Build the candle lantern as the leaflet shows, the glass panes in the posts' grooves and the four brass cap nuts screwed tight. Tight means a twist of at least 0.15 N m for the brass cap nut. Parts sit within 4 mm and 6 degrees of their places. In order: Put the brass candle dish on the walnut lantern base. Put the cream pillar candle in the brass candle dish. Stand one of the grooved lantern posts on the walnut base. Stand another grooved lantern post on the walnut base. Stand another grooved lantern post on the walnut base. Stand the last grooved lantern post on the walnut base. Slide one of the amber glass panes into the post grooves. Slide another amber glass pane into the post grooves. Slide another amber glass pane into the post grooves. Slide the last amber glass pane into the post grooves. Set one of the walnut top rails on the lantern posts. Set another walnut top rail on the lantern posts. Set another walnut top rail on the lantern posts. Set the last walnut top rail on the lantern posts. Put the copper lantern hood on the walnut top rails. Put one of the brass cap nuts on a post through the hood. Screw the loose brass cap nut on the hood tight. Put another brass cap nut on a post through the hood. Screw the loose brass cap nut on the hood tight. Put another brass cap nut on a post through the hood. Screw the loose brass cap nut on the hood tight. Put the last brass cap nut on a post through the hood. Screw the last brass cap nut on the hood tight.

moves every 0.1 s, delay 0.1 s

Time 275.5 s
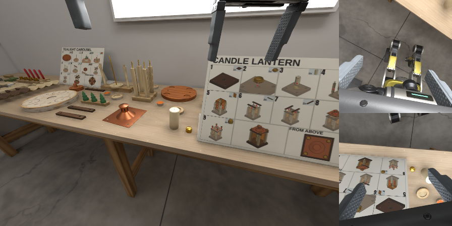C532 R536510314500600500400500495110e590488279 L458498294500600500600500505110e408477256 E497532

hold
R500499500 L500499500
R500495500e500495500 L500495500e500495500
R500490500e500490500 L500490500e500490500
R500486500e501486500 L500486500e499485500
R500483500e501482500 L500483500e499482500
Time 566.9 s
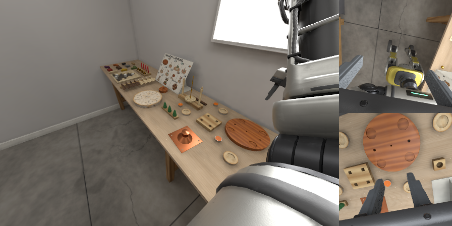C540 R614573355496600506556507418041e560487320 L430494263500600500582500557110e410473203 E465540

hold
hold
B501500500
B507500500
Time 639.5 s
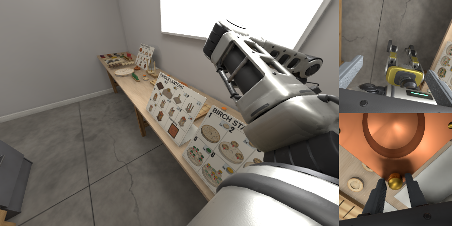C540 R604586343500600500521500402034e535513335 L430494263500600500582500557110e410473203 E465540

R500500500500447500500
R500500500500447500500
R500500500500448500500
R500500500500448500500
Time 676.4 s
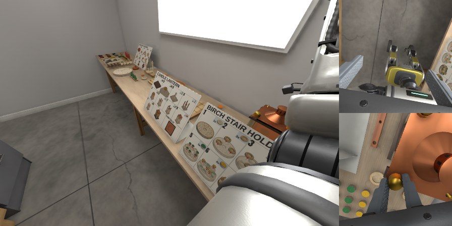C540 R617584326500600499535501594025e566480311 L430494263500600500582500557110e410473203 E465540

R500505500
R500504500
R500503500
hold
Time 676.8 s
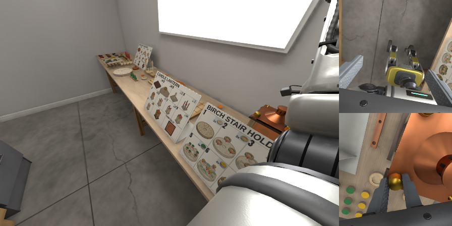C540 R617586326500600499535501593025e567481311 L430494263500600500582500557110e410473203 E465540

hold
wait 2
R500500500500523500490
R500501500500546500500
R500501500500556500500
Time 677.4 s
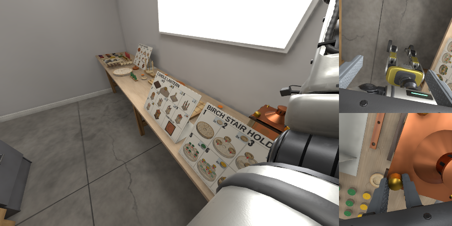C540 R617586326500600500556500583025e564483314 L430494263500600500582500557110e409473203 E465540

R500500500500556500500
R500500500500556500500
R500501500500556500500
R500501500500556500500
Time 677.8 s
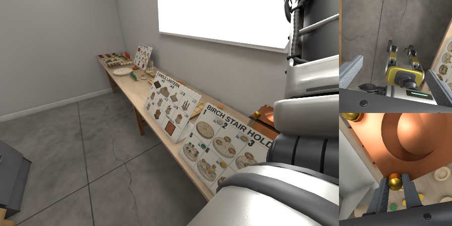C540 R617586326499600500599501514025e558489321 L430494263500600500582500557110e410473203 E465540

R500501500500556500500
R500500500500556500500
R500500501500556500500
R500500501500556500500
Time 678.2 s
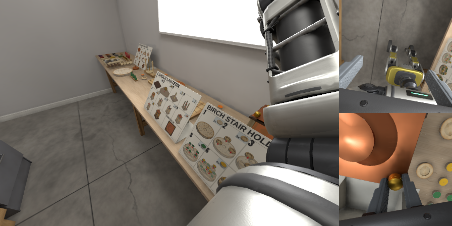C540 R617586326500600500576500436025e554496327 L430494263500600500582500557110e410473203 E465540

R500501500500556500500
R500501500500556500500
R501501500500556500500
R501500500500556500500
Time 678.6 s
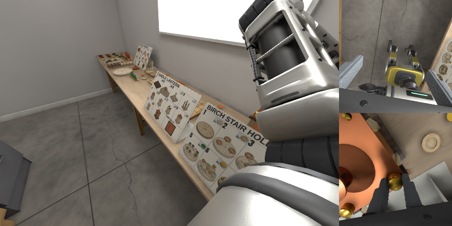C540 R617586326500600500503500400025e550503331 L430494263500600500582500557110e410473203 E465540

R501500500501556500500
R500500500501556500500
R500501500500556500500
R501501500500556500500
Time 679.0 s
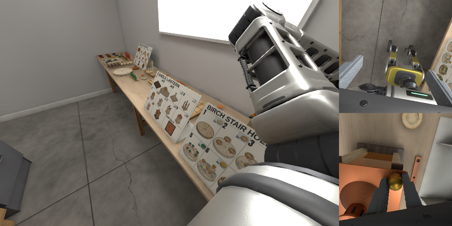C540 R617586326500600500428501430025e548509334 L430494263500600500582500557110e410473203 E465540

R501501500500556500500
R500501500500556500500
R500500500500556500500
R500500500500556500500
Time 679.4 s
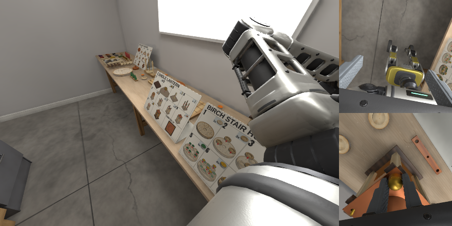C540 R617586326501600500400501507025e547514336 L430494263500600500582500557110e410473203 E465540

R500501500500556500500
R500501500500556500500
R500501500500557500500
R500500500500557500500
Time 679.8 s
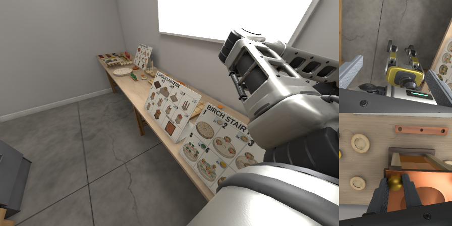C540 R617586326500600499438501578025e546519337 L430494263500600500582500557110e410473203 E465540

R500500500500552500500
R500500500500533500500
hold
hold
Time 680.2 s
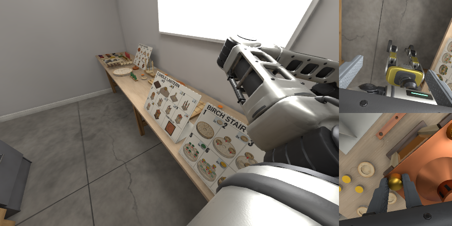C540 R617586326500600499494501600025e546521337 L430494263500600500582500557110e410473203 E465540

hold
R500501500500500500514
R500501500500500500510
hold
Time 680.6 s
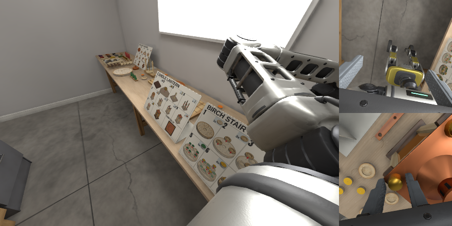C540 R617586326500600499494501600035e546521337 L430494263500600500582500557110e410473203 E465540

hold
R500500500500488500500
R500499500500466500500
R500499500500451500500
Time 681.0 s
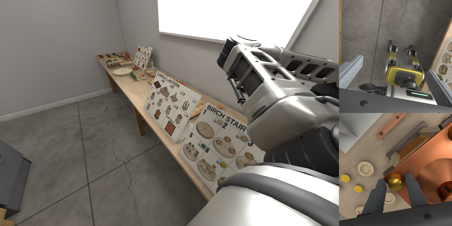C540 R617586326500600499472501596035e546520337 L430494263500600500582500557110e410473203 E465540

R500500500500446500500
R500500500500445500500e501487497
R500500500500445500500
R500500500500445500500
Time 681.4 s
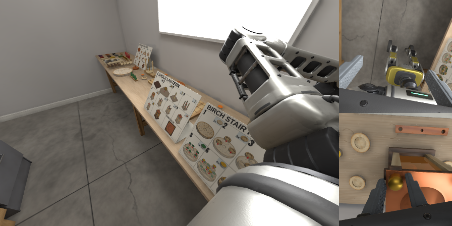C540 R617586326501600500411501545035e547515336 L430494263500600500582500557110e410473203 E465540

R500500500500445500500
R500500500500446500500
R500500499500446500500
R500500500500445500500
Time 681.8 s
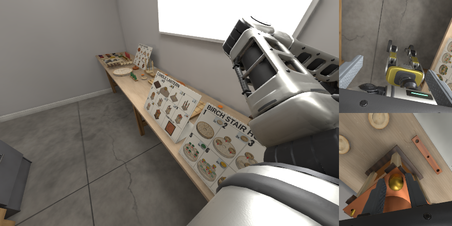C540 R617586326500600500406500467035e548511335 L430494263500600500582500557110e410473203 E465540

R500500500500445500500
R500500500500445500500
R500500500500445500500
R500500500500446500500
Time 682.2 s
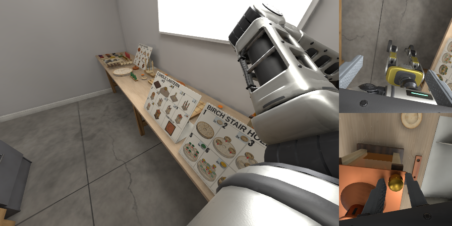C540 R617586326500600501460500408035e550506333 L430494263500600500582500557110e410473203 E465540

R500500500500446500500
R500500500500445500500
R500500500500445500500
R500499500500446500500
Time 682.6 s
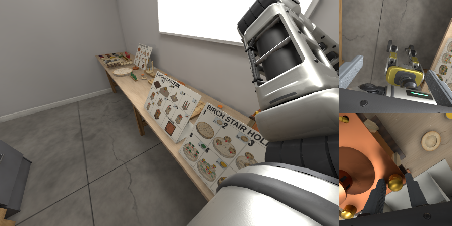C540 R617586326499600500540501408035e552500330 L430494263500600500582500557110e410473203 E465540

R500499500500446500500
R500500500501445500500
R500500500501445500500e510482487
R499500500500445500500
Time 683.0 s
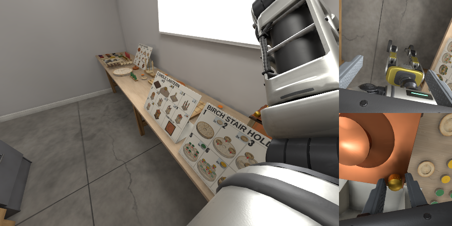C540 R617586326499600500594501466035e556494325 L430494263500600500582500557110e410473203 E465540

R499500500500446500500
R500500500500446500500
R501500500500446500500
R501500500500445500500
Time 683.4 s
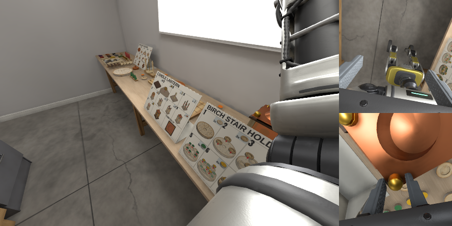C540 R617586326499600500589501545035e560487319 L430494263500600500582500557110e410473203 E465540

R500500500500445500500
R499500500500446500500
R500500500500446500500
R500500500500458500500
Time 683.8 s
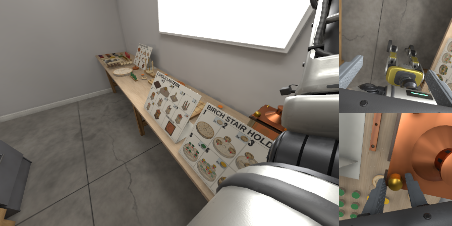C540 R617586326500600499528501596035e567481311 L430494263500600500582500557110e410473203 E465540

R500500500500479500500
hold
hold
hold
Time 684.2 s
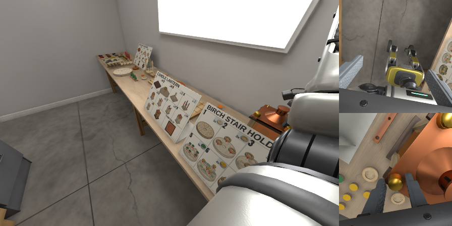C540 R617586326500600499510501600035e568480309 L430494263500600500582500557110e410473203 E465540

hold
hold
R501500499
hold
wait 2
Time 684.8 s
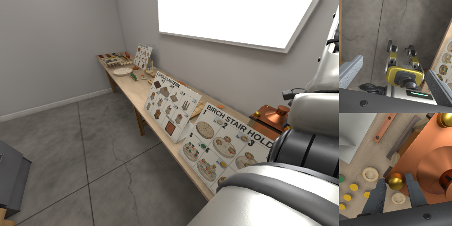C540 R617586325500600499510501600035e568480309 L430494263500600500582500557110e410473203 E465540

R500500500500500500466
hold
hold
hold
